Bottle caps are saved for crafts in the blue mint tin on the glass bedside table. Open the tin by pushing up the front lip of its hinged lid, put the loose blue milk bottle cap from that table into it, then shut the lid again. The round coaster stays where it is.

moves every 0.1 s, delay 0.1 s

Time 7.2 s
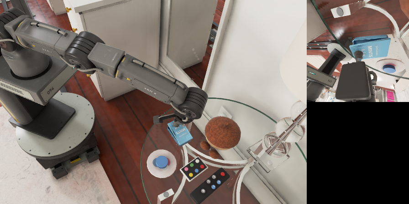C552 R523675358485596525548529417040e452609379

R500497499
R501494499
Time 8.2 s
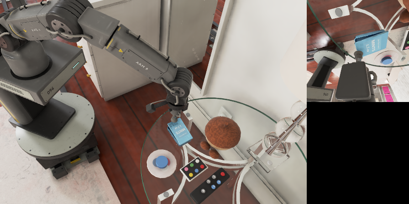C552 R521672361502600497550496413040e447583383

R496502509483500491500
R495503508483500491500
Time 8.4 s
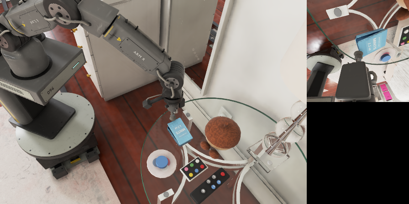C552 R520672363509598484549482415040e446576389

R496505508483500491500
R496506507484500491500
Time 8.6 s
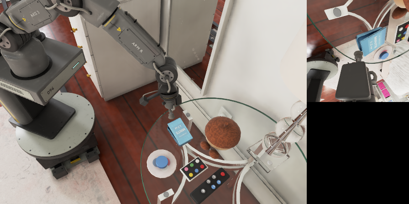C552 R519673365516595472547468418040e446572396

R497507506484500491500
R498508504483500491500
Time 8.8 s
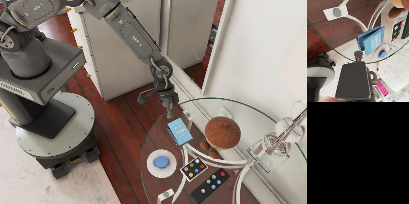C552 R518675367523589461545455423040e447570405

R499509502483500491500
R500508499483500491500
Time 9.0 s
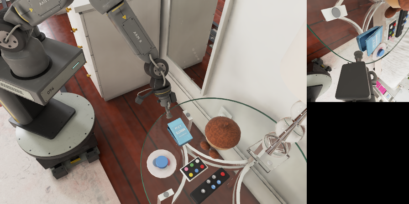C552 R518677367529582450541442429040e449573418

R502506496483501491500
R504503496486500492500
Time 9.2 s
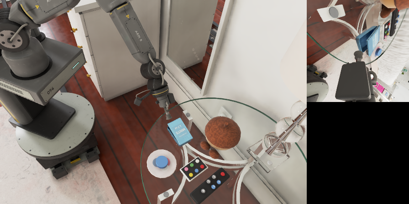C552 R518678367534573441537431437040e451580433

R503501497492500495500
hold
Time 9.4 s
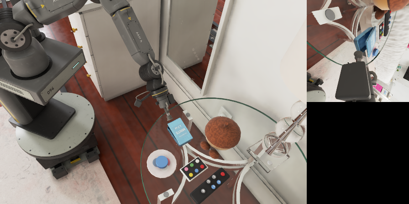C552 R518679366538565435533424443040e452589444

hold
hold
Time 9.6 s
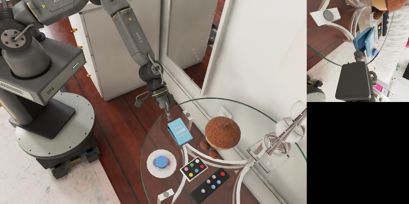C552 R519678366539564434532423444040e452592447

R500501500
hold
hold
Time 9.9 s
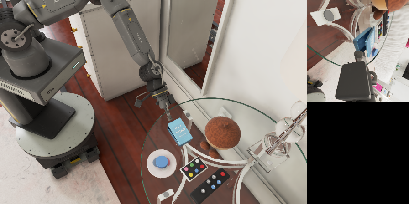C552 R519679366538564434532423444040e452592447

R502501495500499500500
R505501490
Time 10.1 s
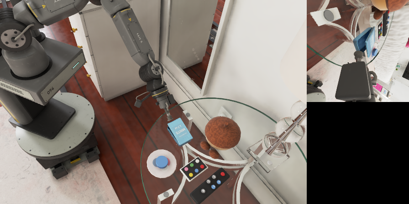C552 R519679366539564434532423444040e452592447

R505501489
R504501493
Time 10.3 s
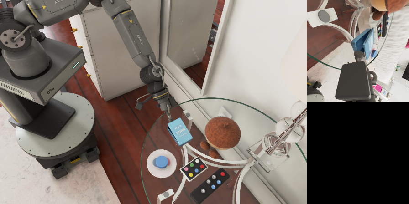C552 R520679363539564434532423444040e453593445

R502500496
hold
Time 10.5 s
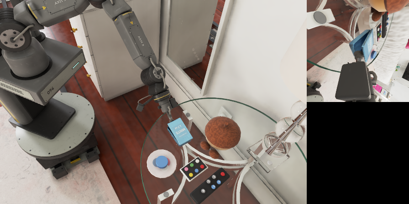C552 R521679362539564434532423444040e453593443

R501496500
R500492500
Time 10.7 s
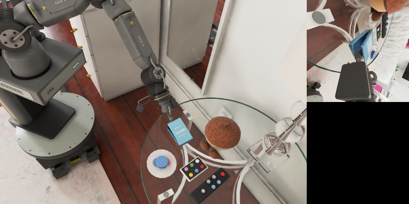C552 R521679362539564434532423444040e453593443

R500490500
R500492500
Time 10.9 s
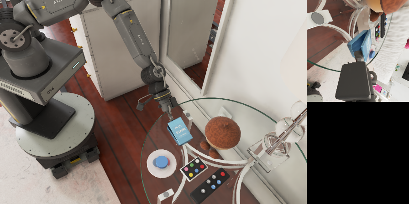C552 R521677362539564434532423444040e453591443

R500498499499500500500
R501503497498500499500
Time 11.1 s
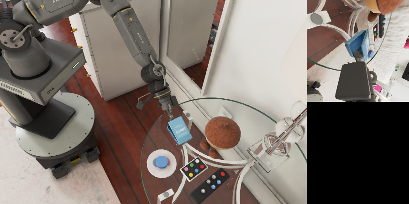C552 R521675362539564434532423445040e453590442

R504506494496500498500
R506506491495500497500
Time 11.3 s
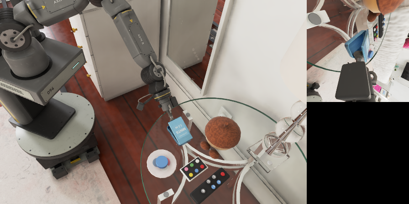C552 R521676361540562433531422446040e453592443

R505503492
R503501495
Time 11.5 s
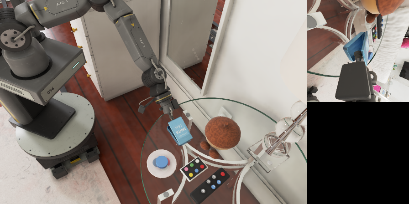C552 R523678359541559431530419449040e454597445

R501497498
R500493499
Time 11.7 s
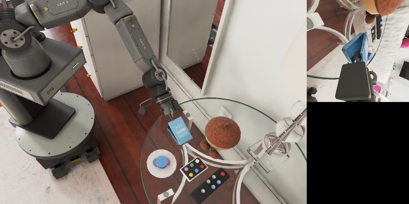C552 R523678358541559431530419449040e454598444

R500491500
R500492500
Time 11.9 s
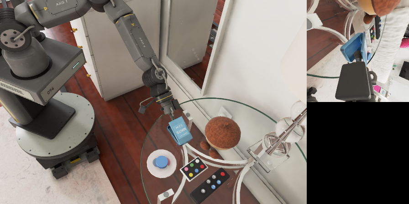C552 R523676358541559431530419449040e454597444

R500492500
R500492500
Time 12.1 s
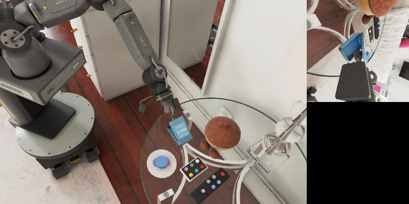C552 R523674358541559431530419449040e454595444

R500495500
hold
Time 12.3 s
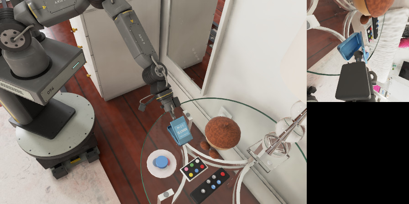C552 R523672358541559431530419449040e453593444

hold
R502508497
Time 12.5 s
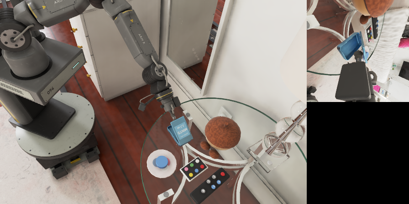C552 R523672358541559431530419449040e453593444

R504516493501500501500
R506519490502500502500
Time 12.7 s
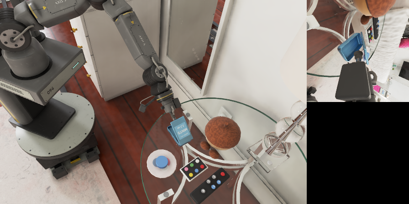C552 R524675357541559431530419449040e454594443

R507516489502500501500
R506512490502500501500
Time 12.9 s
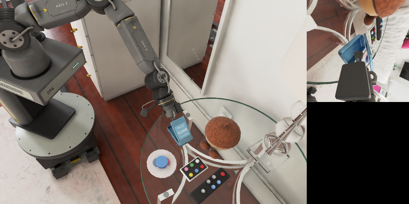C552 R525679354540561431531421448040e455596439

R504508493502501501500
R502506496
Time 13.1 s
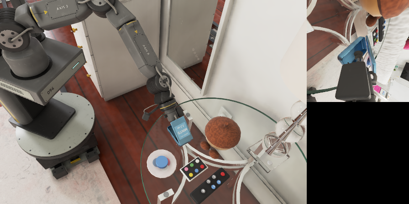C552 R527681352539562432531422446040e457598435

R500507499502500501500
R499507500508500504500
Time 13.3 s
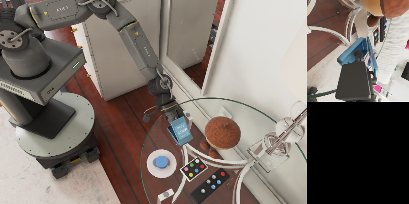C552 R527683352538563432532422446040e457598433

R499506500514500507500
R500504500516500509500
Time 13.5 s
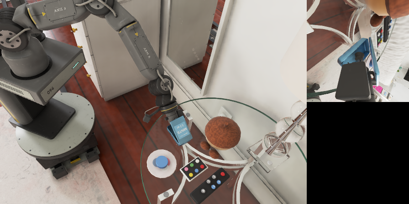C552 R527684352536569437534428440040e458595428

R501503500516499509500
R501503500517499509500
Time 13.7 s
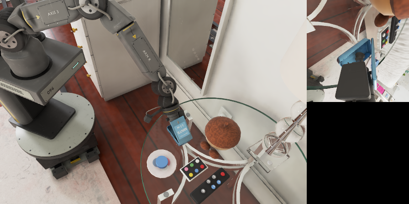C552 R527684352530579446539438432040e456588414

R501503500517500510500
R500503500517500510500
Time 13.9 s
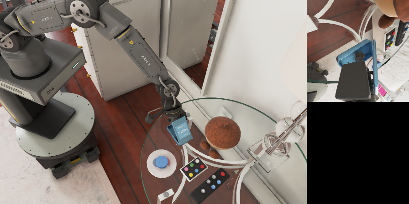C552 R527684352525587456543450425040e454585402

R500503500516500508500
R500500499510500505500
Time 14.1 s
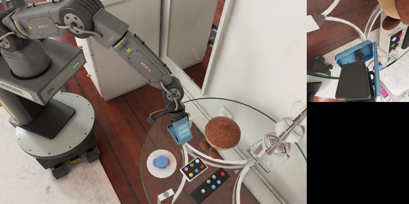C552 R527685352518593467546463420040e452586392

R499498500504501502500
R499496501501506497500
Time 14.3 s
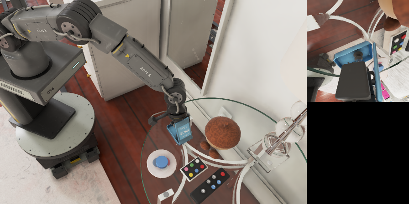C552 R527684352515595473547469418040e451588387

R500494501499512494500
R499496502498515493500
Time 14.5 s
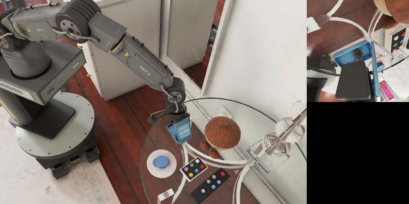C552 R527683352517594472540467415040e450587387

R499498501498516492500
R500499500499516492500
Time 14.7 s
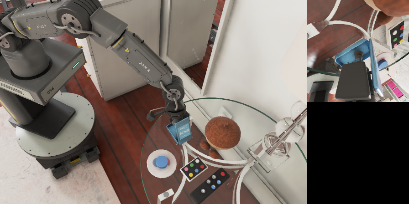C552 R527682352518593468528464411040e451585390

R500500500499515492500
R500500500498515491500
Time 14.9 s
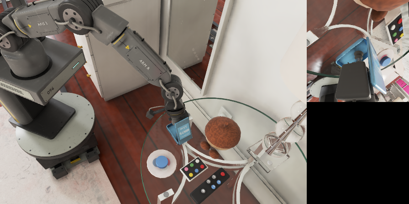C552 R527682352520592465515462409040e451584393

R500499501499515491500
R500499501499515491500
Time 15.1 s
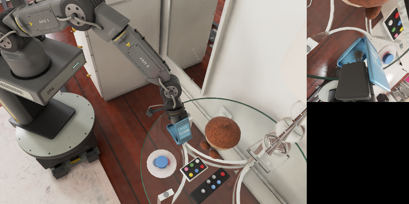C552 R527682352522590462501461408040e452584397

R499500500499515491500
R500500501499514491500
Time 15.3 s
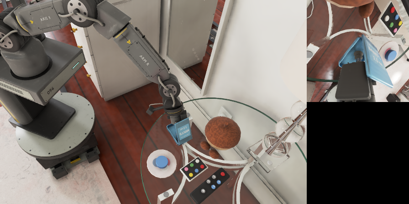C552 R527682353524588459488461409040e453583400

R500500500500514490500
R500501501500514490500
